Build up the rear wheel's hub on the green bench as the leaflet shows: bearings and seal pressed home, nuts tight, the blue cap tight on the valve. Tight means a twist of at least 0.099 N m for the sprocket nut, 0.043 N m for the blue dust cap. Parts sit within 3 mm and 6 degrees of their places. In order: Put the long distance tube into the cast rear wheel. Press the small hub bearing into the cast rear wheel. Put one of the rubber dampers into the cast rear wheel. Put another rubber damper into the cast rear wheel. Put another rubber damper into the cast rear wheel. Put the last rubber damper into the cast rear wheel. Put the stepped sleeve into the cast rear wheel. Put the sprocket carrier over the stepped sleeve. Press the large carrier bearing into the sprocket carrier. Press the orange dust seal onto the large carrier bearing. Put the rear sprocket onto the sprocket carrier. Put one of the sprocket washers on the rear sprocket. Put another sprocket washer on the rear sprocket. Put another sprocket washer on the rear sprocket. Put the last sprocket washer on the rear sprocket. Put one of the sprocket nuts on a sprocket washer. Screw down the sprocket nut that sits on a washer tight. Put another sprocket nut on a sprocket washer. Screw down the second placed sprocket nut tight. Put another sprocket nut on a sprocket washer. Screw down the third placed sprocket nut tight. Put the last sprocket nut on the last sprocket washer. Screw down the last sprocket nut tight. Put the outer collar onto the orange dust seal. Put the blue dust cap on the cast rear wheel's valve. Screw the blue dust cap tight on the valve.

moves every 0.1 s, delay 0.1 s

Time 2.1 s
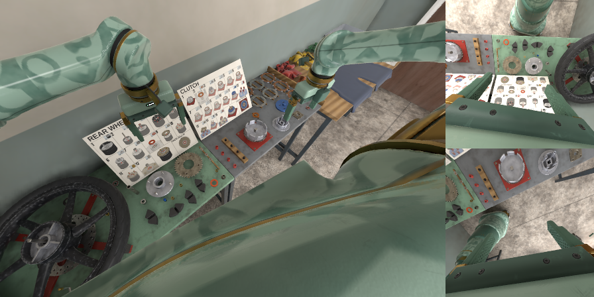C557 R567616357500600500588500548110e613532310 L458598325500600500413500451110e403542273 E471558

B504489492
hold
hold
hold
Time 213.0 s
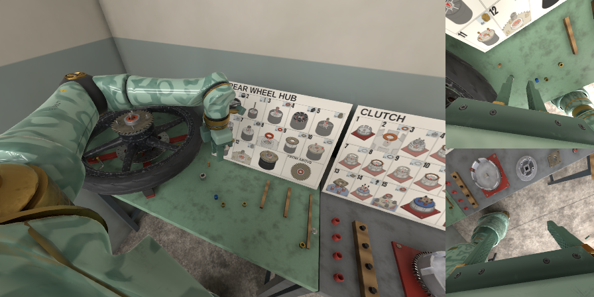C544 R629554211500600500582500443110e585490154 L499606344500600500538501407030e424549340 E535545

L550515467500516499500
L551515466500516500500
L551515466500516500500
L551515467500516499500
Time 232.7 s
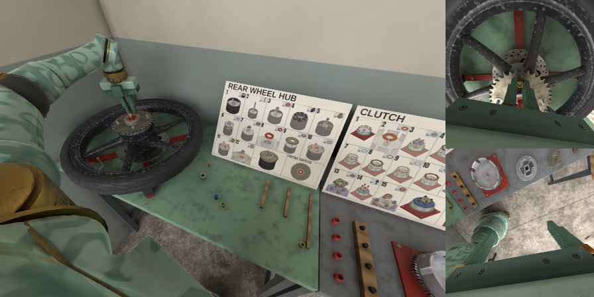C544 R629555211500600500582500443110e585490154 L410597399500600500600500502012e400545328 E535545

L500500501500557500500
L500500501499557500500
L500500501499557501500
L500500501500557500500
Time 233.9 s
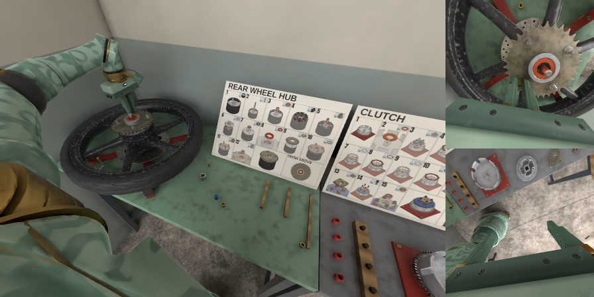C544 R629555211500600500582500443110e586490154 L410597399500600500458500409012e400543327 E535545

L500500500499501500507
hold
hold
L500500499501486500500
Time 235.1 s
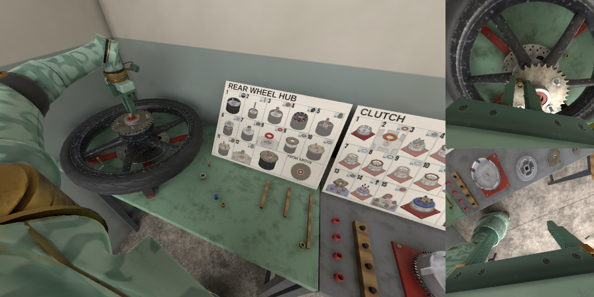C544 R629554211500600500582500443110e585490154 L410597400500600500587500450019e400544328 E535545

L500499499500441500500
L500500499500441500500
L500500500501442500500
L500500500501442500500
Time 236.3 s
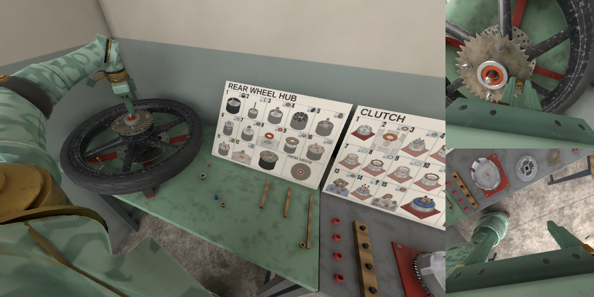C544 R629555211500600500582500443110e585490154 L410597400499600500444499583019e400546328 E535545

L500500500500442499500
L500500500500445499500
L500499500500454500500
L499499499500468500488
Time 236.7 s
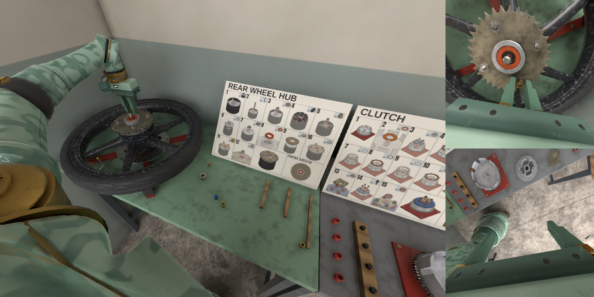C544 R629555211500600500582500443110e585490154 L410597399500600500401500513019e400546328 E535545

L500500499500485500500
hold
hold
hold
hold
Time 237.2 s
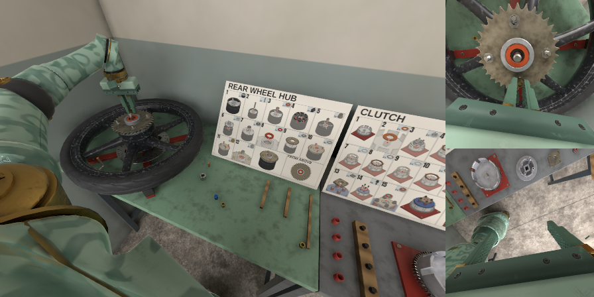C544 R629555211500600500582500443110e585490154 L410597400500600500400500491012e400547328 E535545

L500500500500525500500
L500500500500549500500
L500500500500556500500
L500500500500557500500
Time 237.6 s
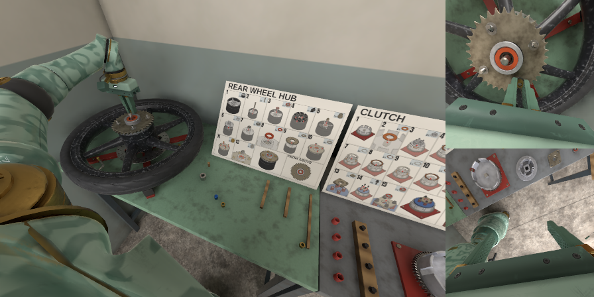C544 R629555211500600500582500443110e585490154 L410597400500600500407500538012e400546328 E535545

L499500500499557500500
L499500500499557500500
L499500500500557500500
L499500500500557500500
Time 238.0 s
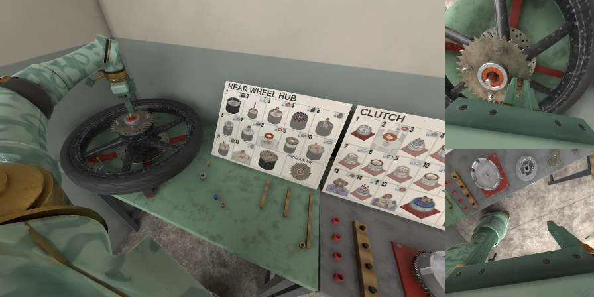C544 R629555211500600500582500443110e585490154 L410597399500600500470500595012e400546328 E535545

L499500500500557500500
L499500501500557500500e500496501
L499500501500557500500
L499500501500557500500
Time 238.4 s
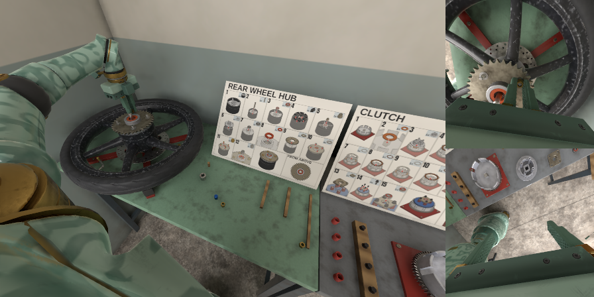C544 R629555211500600500582500443110e585490154 L410597399500600500554500584012e400545328 E535545

L499500501500557500500
L499500501500557500500
L499500501500557500500
L500500501500557500500
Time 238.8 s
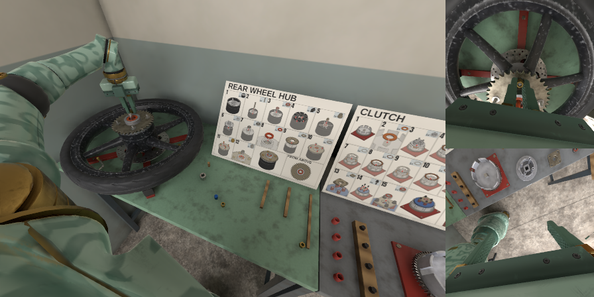C544 R629554211500600500582500443110e585490154 L410597399500600500599500513012e400544328 E535545

L500500501500557500500
L500500501499556500500
L500500501499557500500
L500500501500557500500
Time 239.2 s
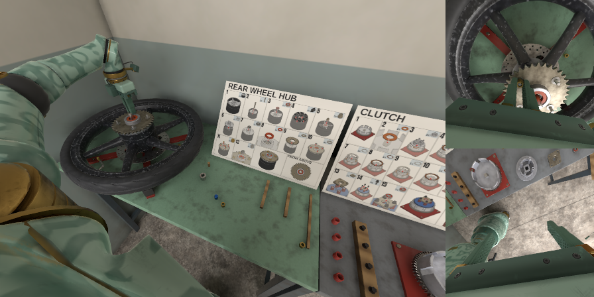C544 R629554211500600500582500443110e585490154 L410597399500600499574500433012e400544328 E535545

L500500501500557500500
L500500501500557500500
L501500501500556500500
L501500501499553500500
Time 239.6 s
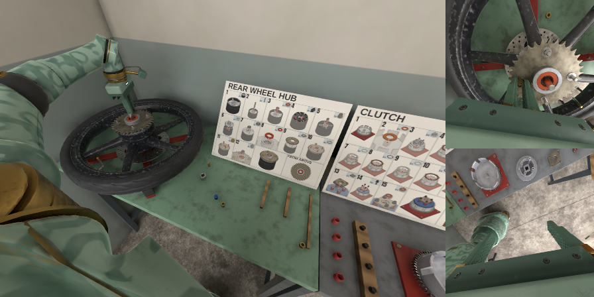C544 R629554211500600500582500443110e585490154 L409597399500600500496500400012e400544328 E535545

L501500500499533500500
L500500500500511500500
hold
hold
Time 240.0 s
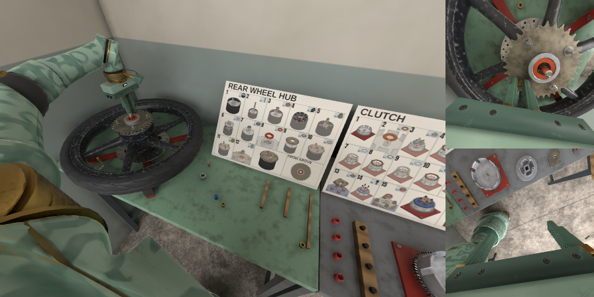C544 R629554211500600500582500443110e585490154 L409597399500600500457500410012e400544328 E535545

hold
hold
L501501500
hold
hold
L500500500
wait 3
L500500500500500500510
L500500500500500500507
hold
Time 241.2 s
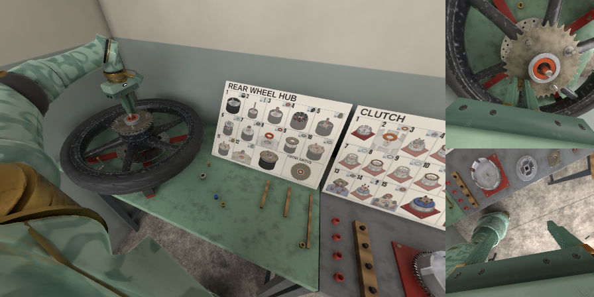C544 R629554211500600500582500443110e585490154 L410597399500600500458500409022e400544328 E535545

hold
L500499500500491500500
L500500500500468500500
L501501500501450500500
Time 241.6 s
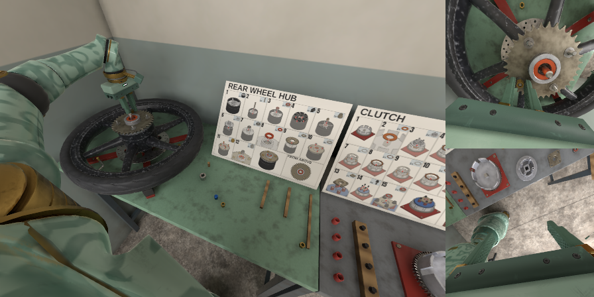C544 R629554211500600500582500443110e585490154 L410597400500600500463500407019e400544328 E535545

L500500500501443500500
L499499499501441500500
L500499499501441500500
L500500499500442500500
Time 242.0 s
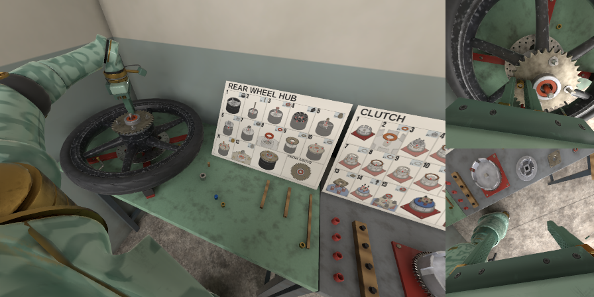C544 R629554211500600500582500443110e585490154 L410597400500600500543500410019e400544328 E535545

L500500500500442500500
L500500500501441500500
L500500500501441500500
L500499499501441500500
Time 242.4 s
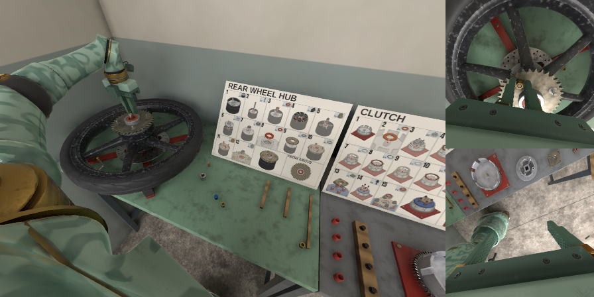C544 R629554211500600500582500443110e585490154 L410597400500600500597500477019e400545328 E535545

L500499500501442500500
L500500500500442500500
L500500500500442500500
L500500500500442500500
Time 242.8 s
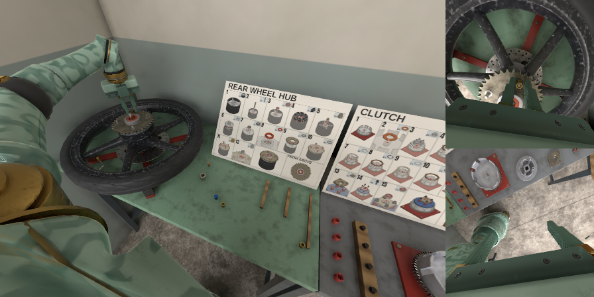C544 R629554211500600500582500443110e585490154 L410597400500600500578500562019e400546328 E535545

L500499499501442500500
L500499499500441501500
L499500499500441500500
L500500500501442500500
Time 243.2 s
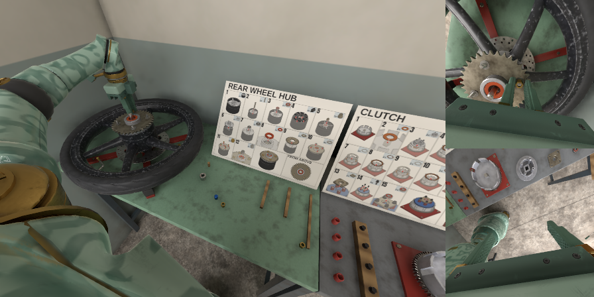C544 R629554211500600500582500443110e585490154 L410597400500600500501500600019e400547328 E535545

L500499500501442500500e499497500
L500500499500441500500
L500499499500441500500
L500500500500444500500
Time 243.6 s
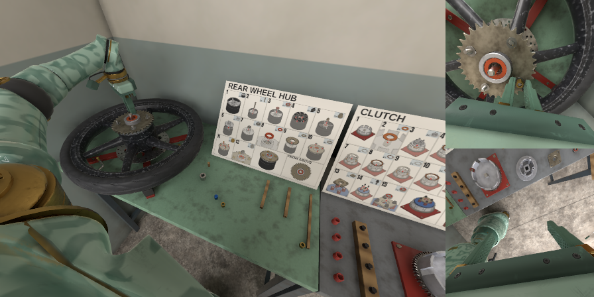C544 R629554211500600500582500443110e585490154 L410597399500600500423500563019e400546328 E535545

L500500500501452500500
L500500500501464500488
L499499499500482500500
hold
